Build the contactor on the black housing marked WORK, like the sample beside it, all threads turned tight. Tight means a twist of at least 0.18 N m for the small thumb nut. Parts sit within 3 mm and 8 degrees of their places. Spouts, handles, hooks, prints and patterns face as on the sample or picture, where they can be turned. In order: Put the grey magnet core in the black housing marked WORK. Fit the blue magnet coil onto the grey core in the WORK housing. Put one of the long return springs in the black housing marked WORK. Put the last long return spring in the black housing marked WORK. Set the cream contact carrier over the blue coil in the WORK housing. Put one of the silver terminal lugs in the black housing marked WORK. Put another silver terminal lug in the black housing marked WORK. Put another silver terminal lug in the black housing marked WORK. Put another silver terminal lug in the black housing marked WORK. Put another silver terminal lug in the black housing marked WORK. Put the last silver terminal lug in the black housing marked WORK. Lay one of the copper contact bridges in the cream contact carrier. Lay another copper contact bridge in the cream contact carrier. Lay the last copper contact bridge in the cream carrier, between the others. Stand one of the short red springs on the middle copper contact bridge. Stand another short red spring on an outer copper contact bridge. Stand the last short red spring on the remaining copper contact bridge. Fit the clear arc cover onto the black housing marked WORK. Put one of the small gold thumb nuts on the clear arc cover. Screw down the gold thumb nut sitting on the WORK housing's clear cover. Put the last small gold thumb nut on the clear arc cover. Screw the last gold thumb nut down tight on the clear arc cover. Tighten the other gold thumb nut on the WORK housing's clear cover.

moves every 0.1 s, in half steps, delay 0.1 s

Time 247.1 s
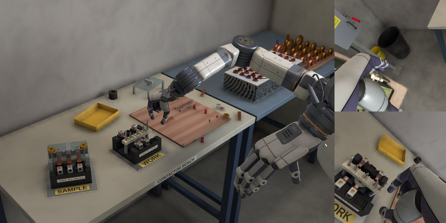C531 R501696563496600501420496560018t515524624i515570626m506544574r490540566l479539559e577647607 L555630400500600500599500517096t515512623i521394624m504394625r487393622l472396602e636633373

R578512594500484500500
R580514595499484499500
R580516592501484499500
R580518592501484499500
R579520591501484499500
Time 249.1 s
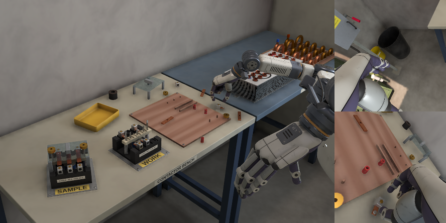C531 R565717639495600501402495518018t515524624i515570626m506544574r490540566l478539559e672685635 L555630400500600500599500517096t515512623i521394624m504394625r487393622l472396602e636633373

hold
R500514497500502500500t500501500i500498499
R502528496t500505499i500493498m500500499r500501499l501500499
R502534496t500504500i500496500m500500501r500501500l501500500
R501528499i500498500m499500500
R500516500t501507499i501494499m500500498r500500498l500501499
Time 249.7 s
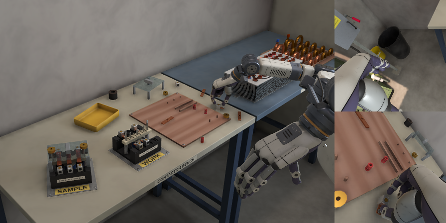C531 R565722639496600501402496519012t515527624i516566625m506544574r490541565l479539559e673685635 L555630400500600500599500517096t515512623i521394624m504394625r487393622l472396602e636633373

R500508500t500501500i500499500m500501500r500499500l500500501
Rt500505499i500495499m500500499r500500499l500500499
Rt499500500i499501500m500500501r500500501l500500501
Rt500505499i500496499m500500499r500500499l500500499
Rt501510497i501491497m500500497r500500497l500500497
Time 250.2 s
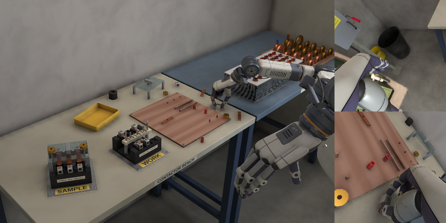C531 R565723639496600501402496519007t515531623i516563624m506544573r490540565l479539559e673685635 L555630400500600500599500517096t515512623i521394624m504394625r487393622l472396602e636633373

Rt501511497i501490497l501500497
R500496500500502500500i502490497m500500497r500500497
R496480498m500500497r500500497l501501498
R486462491500504500500t501510497m500500497l500500498e480496508
R460450469500508500500i501490497m500500497r500500497l500500498e451488519
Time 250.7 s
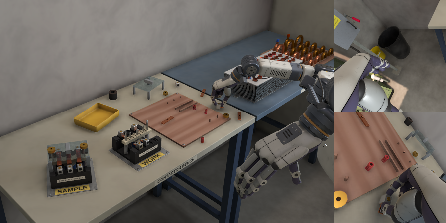C531 R565722639496600501402496520005t515533623i516561624m506544569r490540561l479540556e673685635 L555630400500600500599500517096t515512623i521394624m504394625r487393622l472396602e636633373

R432446449500514500500m500500497r500501497l500500498e419478528
R411450433501516499500e395458534
R404456426501518499500t501511497m500500497l500501498e379452530
R403462424500518500500r499501499
R400464424500518500500
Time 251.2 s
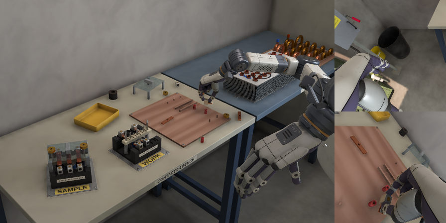C531 R548710625496600501405496531005t515533623i516561624m506544564r490541557l479540552e654678641 L555630400500600500599500517096t515512623i521394624m504394625r487393622l472396602e636633373

R401468426500516500500
R400472424500516500500m500501499r500501499l500501499
R401472423500518500500
R400474421500518500500
R400474421501518501500e371440446
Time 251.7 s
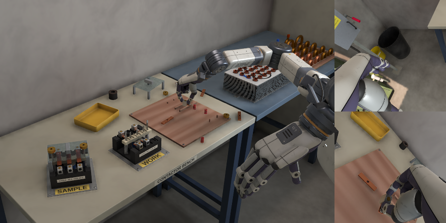C531 R526703609497600502410497543005t515533623i516561624m506545563r490542556l478541551e622664640 L555630400500600500599500517096t515512623i521394624m504394625r487393622l472396602e636633373

R399474423501518501500e378440436
R400474424501518501500
R399478423500516500500
R399480420499516501500
R399480423500516503500
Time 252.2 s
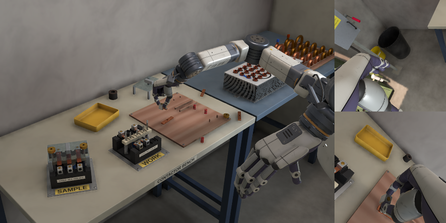C531 R499696588497600502418497557005t515533623i516561624m506545563r490542556l478542551e592651624 L555630400500600500599500517096t515512623i521394624m504394625r487393622l472396602e636633373

R400482424501518501500e408476386
R399484423501518501500e412482373
R401490423501518501500e420494364
R410502429501516501500e432510365
R440538455e454526408
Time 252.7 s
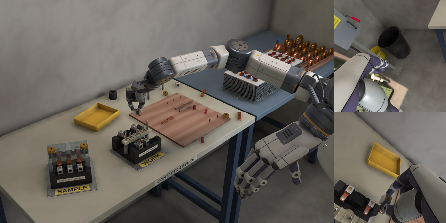C531 R476693570498600503427496568005t515533623i516561624m506545563r490542556l478542551e570647596 L555630400500600500599500517096t515512623i521394624m504394625r487393622l472396602e636633373

R474574481e481536466
R496582501e496534501
R501562504
R500532503499500501500
hold
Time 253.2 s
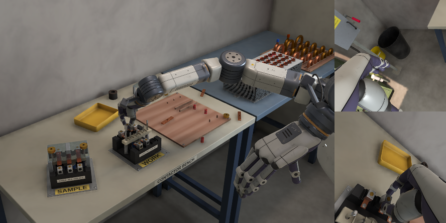C531 R470707566497600503429496570005t515533623i516561624m506545563r490542556l478542551e564653584 L555630400500600500599500517096t515512623i521394624m504394625r487393622l472396602e636633373

hold
hold
R501500501
hold
hold
R501500499
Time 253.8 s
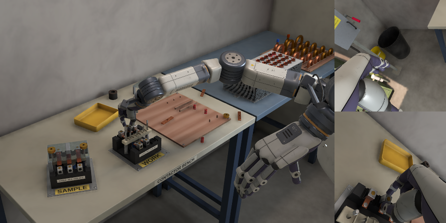C531 R470708566497600503429496570005t515533623i516561624m506545562r490542556l478542551e564654585 L555630400500600500599500517096t515512623i521394624m504394625r487393622l472396602e636633373

R504504499497500500500
R504508499494500500500
R501512499
R500512500
hold
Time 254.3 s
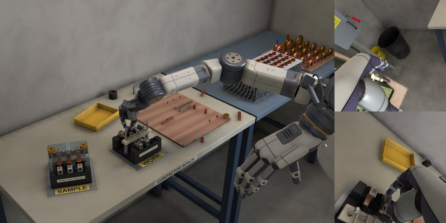C531 R471709565497600500429498571005t515533623i516561624m506545563r490542556l478542551e564655586 L555630400500600500599500517096t515512623i521394624m504394625r487393622l472396602e636633373

hold
hold
Rt501507498i501493498
Rt500502500i500498500
Rt500498500i500502500
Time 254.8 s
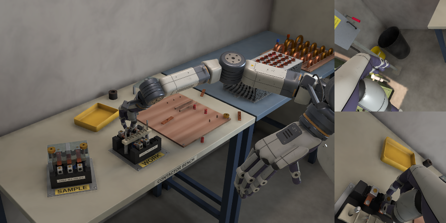C531 R471710565497600500429498570005t516533623i516562624m506545562r490542556l478542551e564655586 L555630400500600500599500517096t515512623i521394624m504394625r487393622l472396602e636633373

hold
hold
hold
R500494500
R500476500
R504458513500504500500t500496500i500503500
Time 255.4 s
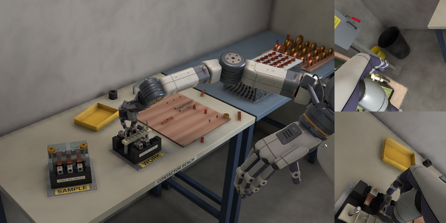C531 R471710566497600500429498571008t516531623i516564624m506545562r490542556l478542551e564655586 L555630400500600500599500517096t515512623i521394624m504394625r487393622l472396602e636633373

R519454549500508500500t500495500m500500501r500500501l500500501
R535464586500512500500t500495501i500504501m500499505r500500503l500499504
R545482611501514499500t500496501m500499506r500499504l500499503e545484585
R548494617501514499500i499503501m500500506r500498507l501498505e546490583
R547502616501514499500m500500506l500500503e550498579
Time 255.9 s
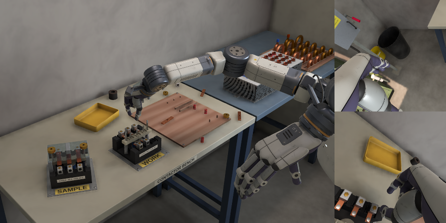C531 R476701579497600501434497575015t515526624i516568625m506544567r490542559l478541554e570651596 L555630400500600500599500517096t515512623i521394624m504394625r487393622l472396602e636633373

R545504614500514500500t500499500m500500505r500500503l500500503e552502575
R547508616500514500500m500499504r500500502l500500502
R545508617500514500500m500500502r500500502
R547512619501514499500
R547512616501514499500l501500501
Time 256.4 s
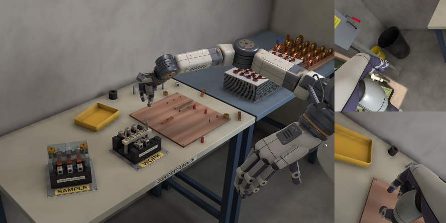C531 R487703607497600502443497582017t515524624i515570626m507543574r490540565l478540558e582652614 L555630400500600500599500517096t515512623i521394624m504394625r487393622l472396602e636633372

R547514613501514499500
R547514616500514500500e550508544
R545514617500514500500l500499501
R545514617503514500500
R547516616503514500500
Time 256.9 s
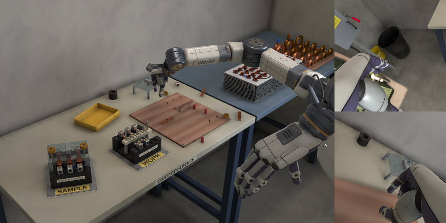C531 R497706632498600502452497588017t515524624i515570626m507544574r490540566l479540559e594655625 L555630400500600500599500517096t515512623i521394624m504394625r487393622l472396602e636633373

R545518614503514500500
R547518616500514500500
R547520616500514500500
R545520614500514500500
R545522614503514500500
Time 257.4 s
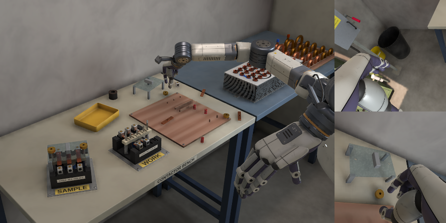C531 R508709659499600503462496593017t515524624i515570626m507544574r490540566l478539560e603659632 L555630400500600500599500517096t515512623i521394624m504394625r487393622l472396602e636633373

R544522610503514500500e511504506
R540524600501512501500
R531520576501510501500
R521516549
R509508524
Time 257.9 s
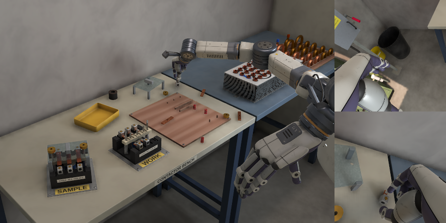C531 R519715685499600504473496596017t515524624i515570626m507544574r490540566l478539560e606661633 L555630400500600500599500517096t515512623i521394624m504394625r487393622l472396602e636633373

R503502509500502500500
hold
hold
R497516500t500502500i500497500
R496532498501498499500i500496499
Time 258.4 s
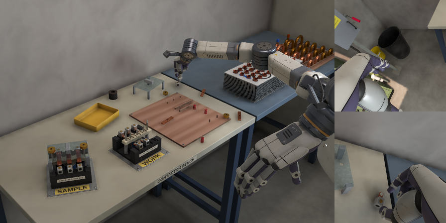C531 R521716690499600504475495597017t515524624i515570626m507544574r490540566l478539560e605662633 L555630400500600500599500517096t515512623i521394624m504394625r487393622l472396602e636633373

R497538500t500507499i501492498m500500498r500500498l500500498
R499532501t500501500i500498500m500500501r500500501l501500500
R500518503t500505499i500495499m500500499r500500499l501500499
R500508500t500500501i500501500m500500501r500500501l500500501
Rt501506499i501495499m500500499r500500499l500500499
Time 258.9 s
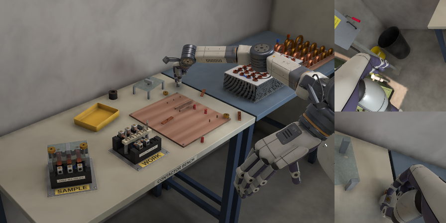C531 R520723690499600505474495596011t515528624i515565625m507544573r490540566l479539559e604664632 L555630400500600500599500517096t515512623i521394624m504394625r487393622l472396602e636633373

Rt500499500i500501500m500500501r500500501l500500501
Rt500504499i500495500m500500499r500500499l500500499
Rt500509498i501491498m500500497r500500497l501500497
Rt501511497i502489497l501500497
R500498500t501512496i502488496m500500497r500500497l501501497
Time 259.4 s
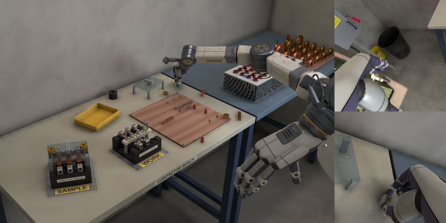C531 R520723690499600505474495596006t515532624i516561625m507544572r490540564l479539558e604664632 L555630400500600500599500517096t515512623i521394624m504394625r487393622l472396602e636633373

R499484493t501512497m500500497r500500497l501501498
R496470479500498500500m500500497l500500498
R490458446500494500500m500500497r500500497l500500498
R485456415500490500500m500500497l500500498
R479456391500486500500m500500497r500501497l500501498
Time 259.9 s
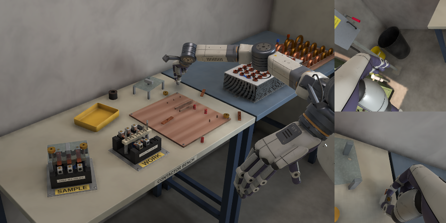C531 R520720688499600505474495596005t515532624i516560624m507544568r490540560l479539555e606662634 L555630400500600500599500517096t515512623i521394624m504394625r487393622l472396602e636633373

R479460385500486500500
R476464382499486499500m500501498l500501499e501486499
R477466383499488499500r499501499l500501499e492482494
R476466382499488499500e482480490
R477466381499486499500
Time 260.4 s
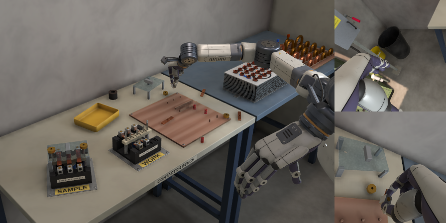C531 R515710662499600505463495593005t515532624i516560624m507544564r490541557l479541552e608660635 L555630400500600500599500517096t515512623i521394624m504394625r487393622l472396602e636633372

R477466381499486499500m500500499r500501499l500501499
R479466382497486500500
R476466379499486501500
R477468381500488500500e461476474
R477468381500488500500e455472468
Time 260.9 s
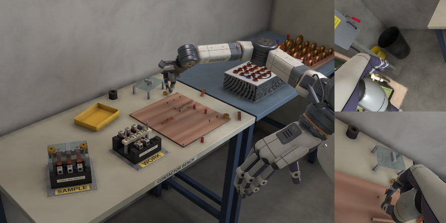C531 R509701630498600504452495588005t515532624i516560624m507545563r490542556l478542551e602656631 L555630400500600500599500517096t515512623i521394624m504394625r487393622l472396602e636633373

R477468381499488499500e456472465
R477468381499486499500e450474459
R476468382500486500500e449474455
R477470381500486500500e450472451
R476470379500486500500
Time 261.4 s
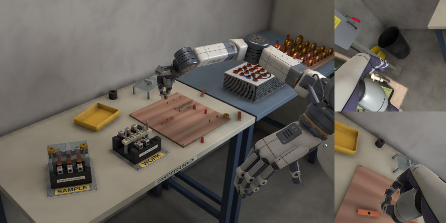C531 R503693602498600504443495582005t515532624i516560624m507545563r490542556l478542551e591650622 L555630400500600500599500517096t515512623i521394624m504394625r487393622l472396602e636633373

R476470379499486499500
R476470379499486499500
R477472381500486500500e451476431
R479476382500488500500e455474427
R479484385499488501500e456478425
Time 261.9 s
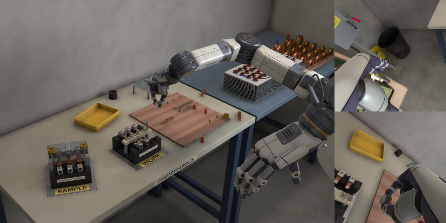C531 R498686573498600504434496575005t515533624i516560624m507545563r490542556l478542551e579644608 L555630400500600500599500517096t515512623i521394624m504394625r487393622l472396602e636633373

R481498396499488501500
R487536432
R495576472
R499600499
R498600504e493538504
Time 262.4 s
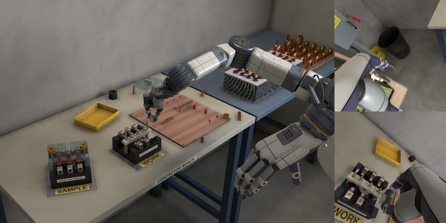C531 R494691553497600503429495570005t515533624i516560624m507545563r490542556l478542551e571644595 L555630400500600500599500517096t515512623i521394624m504394625r487393622l472396602e636633372

R500582503
R500558500
R501530499
hold
R500500500500500500500
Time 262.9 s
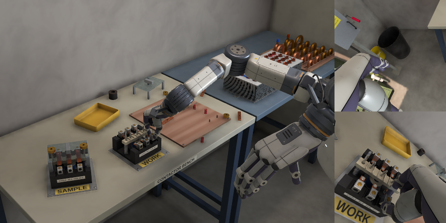C531 R494708553497600503429496570005t515533624i516560624m507545563r490542556l478542551e569651596 L555630400500600500599500517096t515512623i521394624m504394625r487393622l472396602e636633373

Rt502512496i501489497r500501500
hold
hold
R500500500497502500500
R500504500496504501500
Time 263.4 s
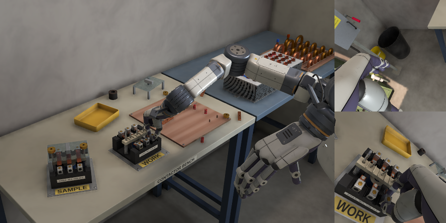C531 R494708553497600503429496570005t516533624i515561625m507545563r490543556l478542551e569651596 L555630400500600500599500517096t515512623i521394624m504394625r487393622l472396602e636633373

R501508501
R501510501
R500508500
hold
hold
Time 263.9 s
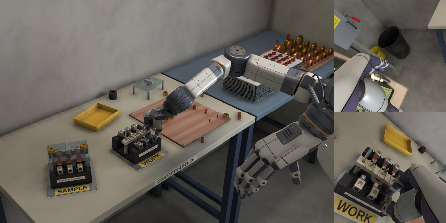C531 R494710553497600501430497572005t516533624i515561625m507545563r490543556l478542551e569652596 L555630400500600500599500517096t515512623i521394624m504394625r487393622l472396602e636633373

hold
Rt500507498i501492497
Rt500502500i500498500
Rt500499500i500502500
Rt500497500i500504500
hold
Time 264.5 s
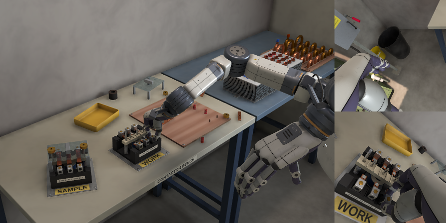C531 R494710553497600501430497572007t516532624i515562625m507545563r490543556l478542551e569652596 L555630400500600500599500517096t515512623i521394624m504394625r487393622l472396602e636633373

hold
R500494500t500499500m500500501r500500501l500500501
R500480500
R507464507500494500500t500499500m500499503r500499502
R528456526499476499500t500498500i500501500m500499506r500498503l501497503
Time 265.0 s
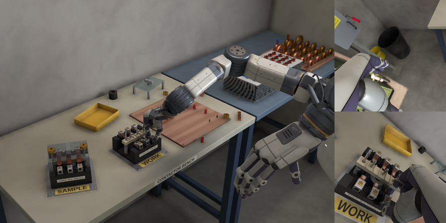C531 R494709553497600501430497572011t516529624i515565625m507545563r490543557l478542551e569652596 L555630400500600500599500517096t515512623i521394624m504394625r487393622l472396602e636633373

R550458546497460494500r500499503l500498503
R566472564494452494500m499500504r500499506l501498506e581496611
R566490564494454494500r500499505e583506601
R550508546496464496500t499499500m500500502r500499505l501499504
R529514525497476497500m500500502r500500502l500500502
